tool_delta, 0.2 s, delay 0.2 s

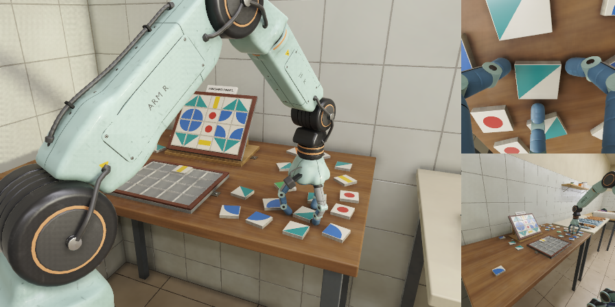R 181 456 756, 1 100 1, -35 -1 94, 66, tips 0 -41 147, 36 20 146, -36 20 146. Base. Camera 471, 0 37 93, 100 1 0

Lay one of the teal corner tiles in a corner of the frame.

R500500505500499500472t500511500i492496500m509495500
